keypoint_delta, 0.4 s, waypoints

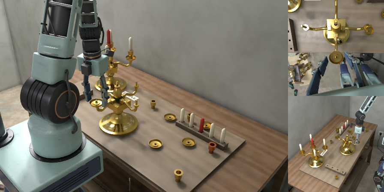R -175 620 1011, 1 100 3, 88 1 -48, 66. Base. Camera 1613, 1 51 86, 100 -1 0

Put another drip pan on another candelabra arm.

R508474498493500503507501496 B500500500
